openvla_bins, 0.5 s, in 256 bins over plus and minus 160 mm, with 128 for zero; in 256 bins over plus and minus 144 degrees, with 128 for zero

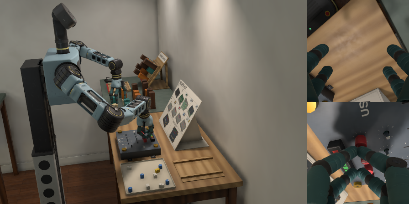R -40 171 1942, 6 77 64, -100 2 6, 0, tips 19 -7 132, 19 6 131, -19 6 132, -19 -8 131. L -219 -20 2278, 5 94 34, 44 -32 84, 80, tips 19 48 131, 19 -48 131, -19 -47 131, -19 47 131. Base. Camera 902, -4 -94 -34

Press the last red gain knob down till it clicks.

128 126 127 128 128 128 0 128 129 127 128 125 126 128 124 127 128 131 127 128 128 128 128 128 128 183 128 128 128 128 128 128 128 128 128 128 128 128 128 128 128
